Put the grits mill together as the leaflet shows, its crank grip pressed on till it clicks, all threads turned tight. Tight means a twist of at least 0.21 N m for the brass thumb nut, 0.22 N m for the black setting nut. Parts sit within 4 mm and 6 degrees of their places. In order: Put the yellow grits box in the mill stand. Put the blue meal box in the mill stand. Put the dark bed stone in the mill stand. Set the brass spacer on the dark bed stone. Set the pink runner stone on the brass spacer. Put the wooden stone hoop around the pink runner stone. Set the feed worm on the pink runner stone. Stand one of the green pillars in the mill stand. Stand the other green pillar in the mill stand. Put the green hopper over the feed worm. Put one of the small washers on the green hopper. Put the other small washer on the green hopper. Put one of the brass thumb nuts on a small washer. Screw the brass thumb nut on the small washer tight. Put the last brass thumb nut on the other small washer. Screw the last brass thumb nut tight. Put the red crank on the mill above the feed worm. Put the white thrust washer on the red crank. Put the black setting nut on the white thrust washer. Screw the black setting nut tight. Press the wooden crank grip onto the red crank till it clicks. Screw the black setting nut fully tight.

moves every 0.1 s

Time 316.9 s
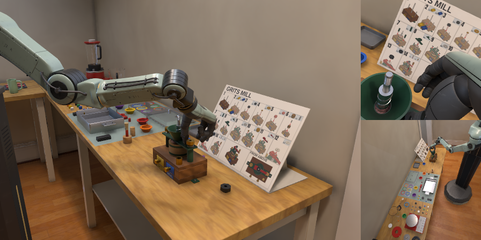C519 R513602499487597521584500554039t523526649i531583650m508584650r487549580e414553484

hold
R509498499t491518495
R512498498t491518495
R514498497t490519495
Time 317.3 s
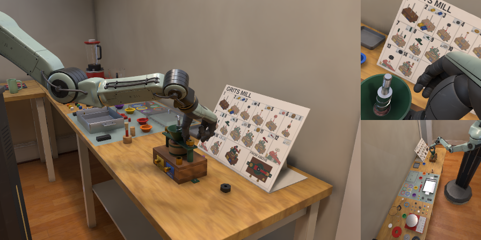C519 R514602499486597521585500553039t524526649i531583650m508584650r487549580e415552484

R516498495t489520495
R516498492t487521495
R515498489t484521495
R514498487t481521494
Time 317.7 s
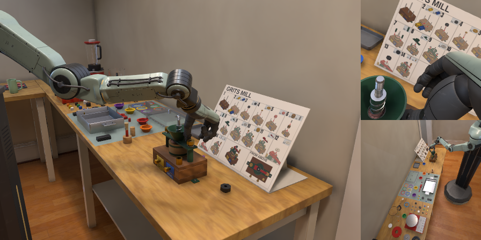C519 R516602499486597521585501553039t530526649i531583650m508584650r487549580e417549484

R513498484t479522494
R511498482
R510498481t476522494
R509498480t472521493
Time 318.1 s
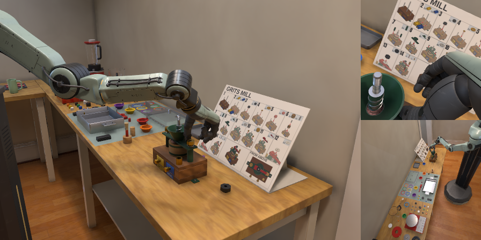C519 R515603497486597521585500553034t536530649i531583650m508584650r487549580e417549482

R507498479
R506498479t469517494
R505497479t468513494
R504497480t467509495
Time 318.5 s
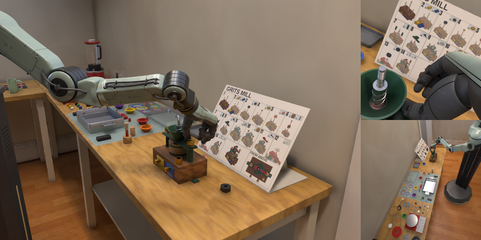C519 R513603496487597521585500553025t536540647i531583650m508584650r487549580e415551482

R502497481t466505495
R501497483t465501496
R501497485t467496498
R501498487t466492499
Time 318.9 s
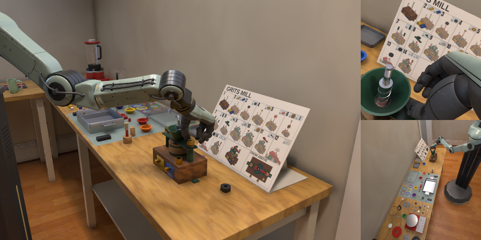C519 R511602496487597521585500553021t530544645i531583650m508584650r487549580e413554482

R501498488t466489498
R498498486t466486498
R494499483t467483498
R495499481499497499500t469478499
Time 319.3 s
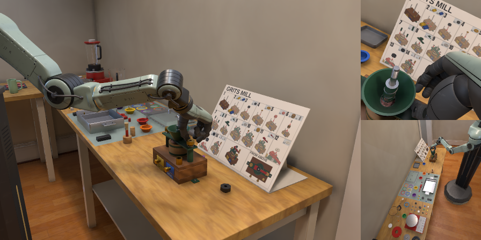C519 R509602497487597521584500554019t522546644i531583650m508584650r487549580e411557483

R497499481497494497500t470474500
R501498483496491495500t473477498
R502499496495488495500t505495502
R501500504493486495500t520506504
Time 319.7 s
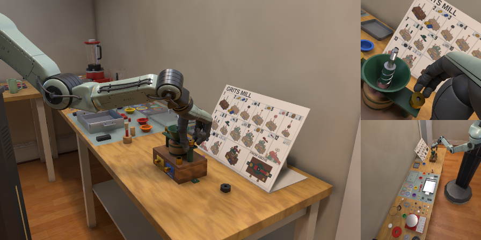C519 R509602491492599512576498565045t500519646i531583650m508584650r487549580e411556481

R499499506493486494500t522509504
R498498502494488494500t514507501
R499499498495490495500
R500499498496493497500t503502500
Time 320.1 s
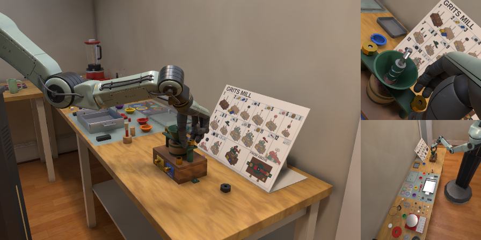C519 R509601492499600502563499578037t519528648i531583650m508584650r487549580e412556483

R500500499497495498500
R500500499
hold
hold
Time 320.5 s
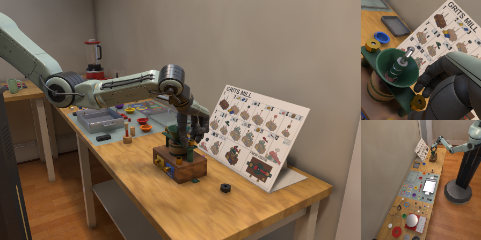C519 R509602492500600500560500580036t519529649i531583650m508584650r487549580e412555483

hold
R500499500t500501500i500498500
R500499500499501499500t500505500i500494500m500496500
Ri500494500
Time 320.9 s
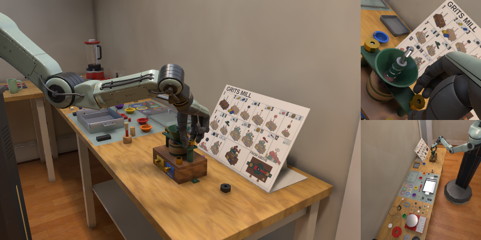C519 R509601492500600500561500579030t520532649i531580650m508582650r487549580e412556483

R499500500500501500500t500505500i500494500m500495500
Rt500504500i500494500m500495500
Rt500504500i500493500m500495500
Rt500499500i499499499m500495500
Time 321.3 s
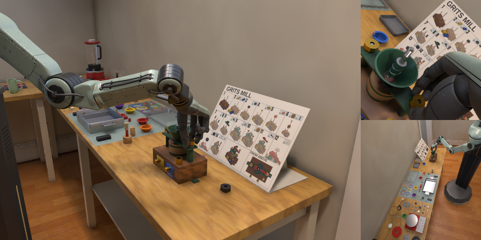C519 R509601492500600500562500579022t520535649i532575651m508576650r487549580e411556483

Rm500495500
R500500500500501500500t500503499i499495499m499500500
R500500499500502500500t501515497i499489498m499495498r500500498
R500500499500507500500t502525493i498484496m499491496r500500496
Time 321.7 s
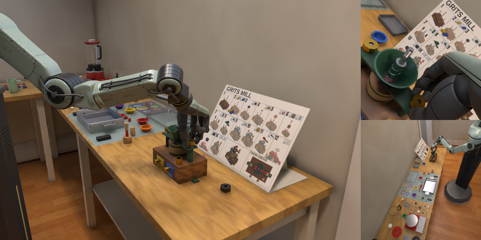C519 R509601492500600500564500577019t520536649i532574651m508573649r487549579e411556483

R500500499500512500500m500491496
R500500500500515500500t503525491i497484494m500490495r500500496
R500500500500516500500t504528490i496482494m500489495r500500497
R500500500500516500500t505529489i496482493r500500497
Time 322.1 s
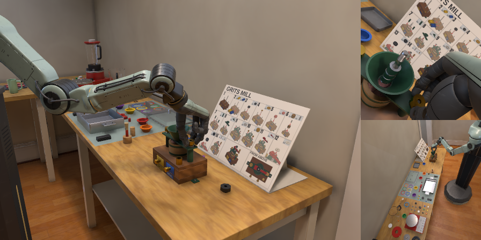C519 R509601492500600501580500561017t518537649i532573651m508573649r487549574e407562485

R500500500499515500500t505531488i496481493m499488494r500501497
R501500500499515500500t505528490i496482493m499490495r500501497
R501500500500515500500t504523493i497485495m500492497r500501497
R501500500500515499500t504523492r500501497
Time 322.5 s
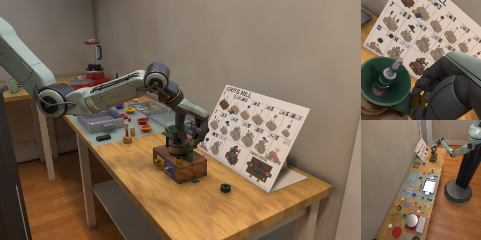C519 R509601492500600500591500541017t518537649i532573651m508573649r487550570e402566488

R501500499499516499500t505527491i497483494m500491496
R501500500499516500500t505530489i496482493m500489495r500501498
R501500500500515500500t506531488i496481493r500501499
R501500500500515500500
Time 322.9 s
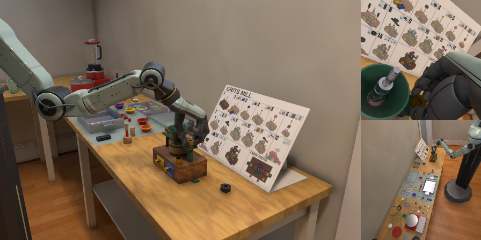C519 R509601492500600500598500518017t517537648i532572650m509573649r487551568e399569491

R501500499500516500500
R501500499499516500500
R501500500499514500500
R501500499500509500500t509531488i495482493
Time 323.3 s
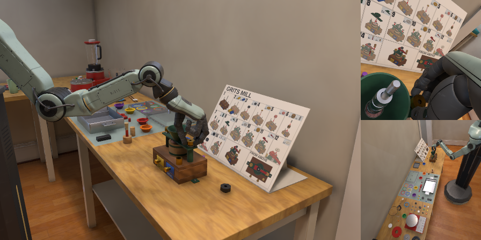C519 R509601492500600500600500497017t516537648i533572650m509573649r487551567e397571495

R501500499500504500500
hold
hold
R500500500500500500500t511531488
hold
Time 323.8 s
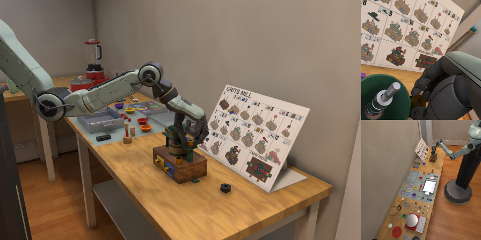C519 R509601492501600500600499495017t517537648i532572650m509573649r487551567e397571495

hold
hold
Rt511531488i495481492
hold
hold
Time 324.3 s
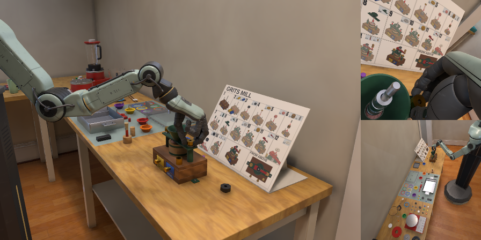C519 R509601492500600500600500496017t517537648i532572650m509573649r487551567e397571495

Rt512532488
Rt509523493i497486495m499492497
Rt502507499i499496499m500498499
R501500499t499500500i500501500m500501500
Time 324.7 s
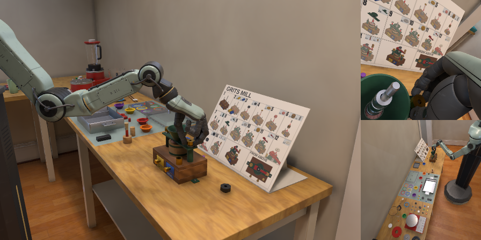C519 R509601492500600500600500496019t517535649i532573650m508574649r487551567e397571495

Rt500500499
R500500499499500500500t500500499m500501500
R500500500499499500500t501500500i499501500m500501500
R500500500500496500500t500498500i499503500m500504500
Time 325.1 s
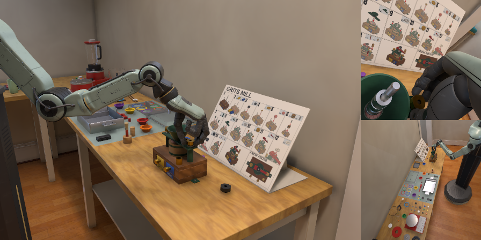C519 R509601492500600499600500497023t517533648i532575651m508575649r487551567e397571495

R500500500500489500500t501495500i499509499m500507500r500499504
R500500500500483500500t502493500i499509499m500507500r500499506
R500499499500480500500t502497500i499505499r500499506
R500500499501479500500t501500500i500501500r500499506
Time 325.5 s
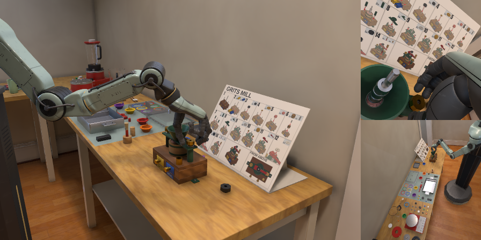C519 R509601492500600499597500523036t519528648i531583649m508583649r487550574e399569492

R499500500501479500500r500499506
R499500500500480500500r500499505
R500499500500480500500
R500500500500480501500
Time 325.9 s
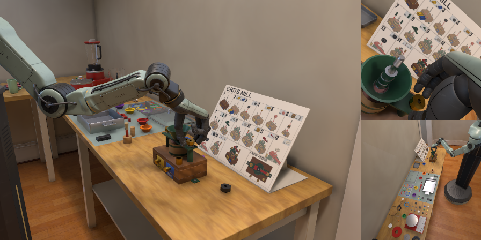C519 R509601492501600499586500552035t519529648i531583650m508583649r487549580e403565488

R500500500501480500500
R500500499501480500500
R500499499500480500500
R500499500500481500500t501502500i500499500m500499500
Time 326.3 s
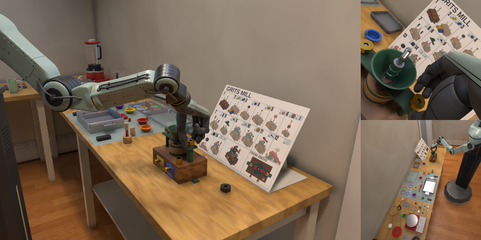C519 R509601492501600500566500575035t519529648i531583650m508583649r487549580e409559484

R500500500500489500500t501505500i500496500m500496500
hold
R499500500t500504500i500496500m500496500
Rt500503500i500496500m500496500
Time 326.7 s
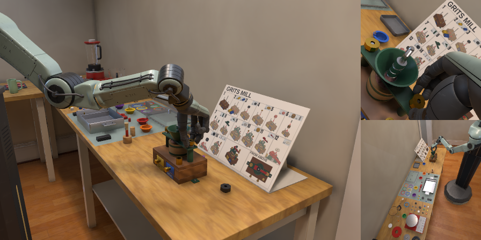C519 R509601492501600500561500579025t520534648i531578650m508578649r487549580e412556483

R499500500500501501500t500503500i500496500m500496500
Rt500499500i500495500m500496500
R500500500500501500500t500499500i499500500m500501500
Rt501512497i499495498m499496498r500500498
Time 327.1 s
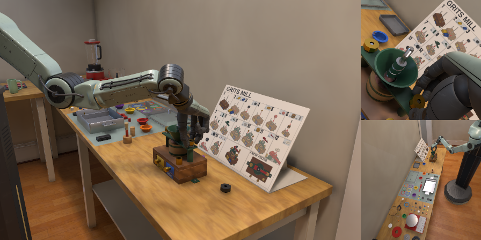C519 R509601492500600500562500578023t519534649i531576650m508576649r487549580e412556483

Rt502524493i498489496m499491496r500500496
R500499500500502500500
R500499500500507500500t502520494r500500496
R501499501500511500500i498489497m500491497r500500497
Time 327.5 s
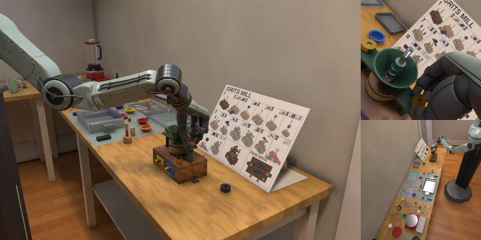C519 R509601492500600500567500574018t518537648i531575649m508574649r487549575e410557484

R501499501500513499500t503523492i498487496m500490496r500500497
R501499500500514499500t505525491m500489496r500501497
R501499500500514500500t506529489i497486495m499488495r500501497
R501499500500514500500t507529489r500501497
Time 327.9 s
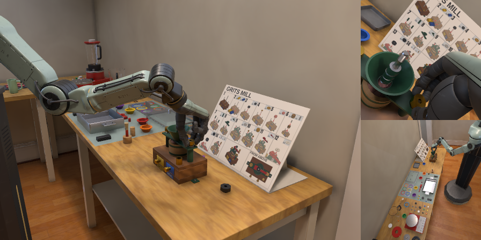C519 R509601492500600500581500559017t515538648i531574649m508574649r487550571e406562486

R501499500500514500500m499487494r500501497
R501499499500515500500t510529489
R502499499500515500500
R501499500499514499500t511528489i497486495r500501499
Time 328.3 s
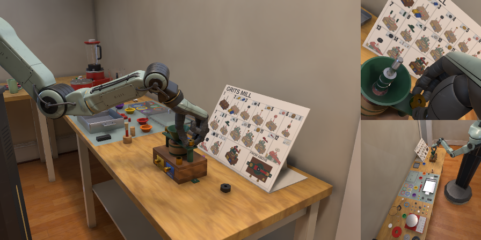C519 R509601492500600500591500541017t514538648i531574649m508574649r487551568e402566488

R501499500499514499500
R501499500500515500500t512529489
R501499500500515500500
R501499500500514500500t514529489
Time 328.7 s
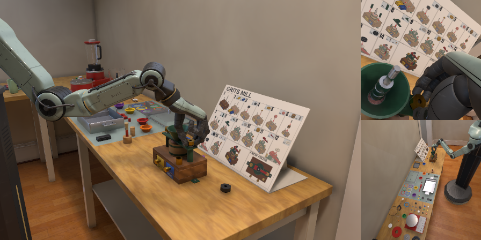C519 R509601492500600500598500521017t513538647i531573649m508574649r487552568e399569491

R501499500499514500500
R501499500499515500500
R501499500500515500500t516529489
R501499501500513500500
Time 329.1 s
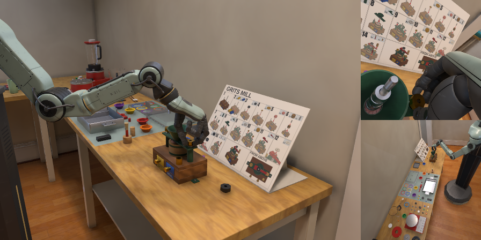C519 R509601491500600500600500501015t513538647i531574649m508571648r487552568e398570494

R501499501500509500500
Rt517529489i497486495m499491496
hold
Rt518530489i497485495
R501499502
Rt519530489m500493497
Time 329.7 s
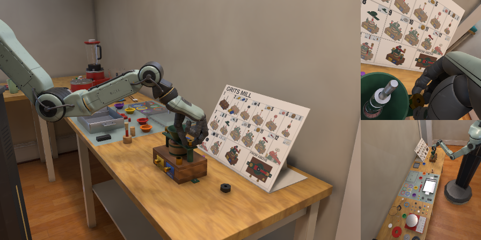C519 R509601491500600500600500496014t513539647i532574649m507570647r487552568e397571495

R500500500500500500500
Rt520530488i495484494
R501500501
hold
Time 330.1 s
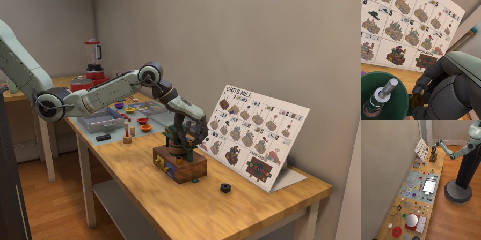C519 R509601491500600500600500497014t515539647i531575650m507569647r487552568e397571494

Rt515524492i497485495m500495498
R501500502t506509498i499494498m500498499
R501499503t499500500i501500500m500501500
Rt500499500i500501500
Rm500501500
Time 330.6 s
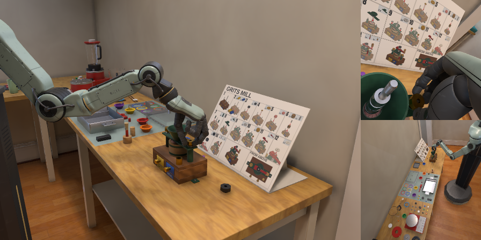C519 R509601491500600500600500496018t512537648i532576650m507571648r487552568e397571495

Rt502500500i500501500m500501500
R500500502500498500500t502499500i500503500m500503500
R501500502500490500500t504494500i500507500m500508501r500499503
R500500502500483500500t506492500i499506500m501512501r500499506
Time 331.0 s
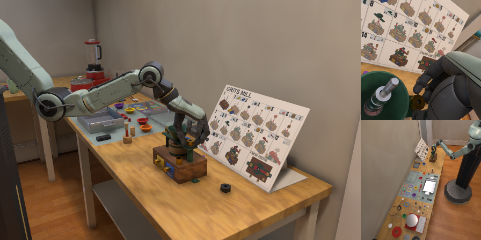C519 R509601492500600500600500506028t515532648i532581650m507577648r487551569e398570494

R500500500500480500500t507493500i499503500m501510501r500499506
R500500499500479500500t504497501m501504501r500499507
R500500499500479500500t501501501r500499506
R499500500500480500500m500499501r500499504
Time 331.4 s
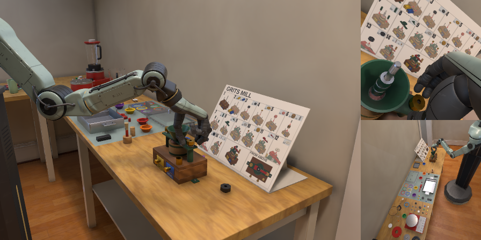C519 R509601492501600499593500537036t520528649i531583650m508583649r487549578e401568490

R499500500500480500500r500499502
R500500500500480501500r500499501
R500499500501480501500
R500499500501480500500
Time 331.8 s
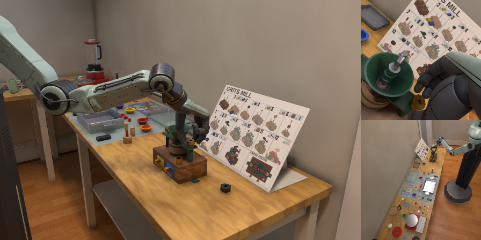C519 R509601492500600500578500563035t520529649i531583650m508583650r487548579e406562486

R500500499500480500500
R500500500500480500500t500502500i500499500m500498500
R500499500501487500500t500505500i500495500m500495500
Rt500505500m500495500
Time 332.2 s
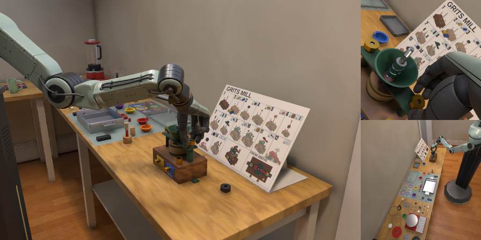C519 R509601492500600500561499579029t520532649i531580650m508580650r487548579e412556483

R499500500t500505500i500495500m500495500
Rt499500500i500495500m500495500
R500500500499501500500t500499500i500495500m500495500
Ri500495500m500499500
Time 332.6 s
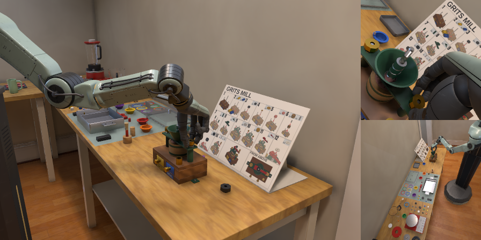C519 R509601492500600500561500579023t519532649i531575650m508575650r487548579e412556483

R500500500500501500500t501512497i499496499m500496498r500500499
Rt502525493i498492497m500491496r500500497
R499500499t503528491i498490496m499489495r500500496
R500500500500501500500t502523493i499491497m499490496
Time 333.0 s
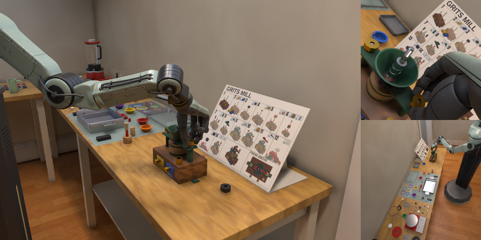C519 R509601492500600500562500578019t519536648i531575650m508574650r487548576e411556483

R500500500500506500500t502523493i499489497m499489496r500500497
R500500500500511500500i498489496m500489495r500500497
R500500500500513500500t503525492i498488496m500488495r500500497
R500500500500514500500t504527491i498487496m500487495r500501497
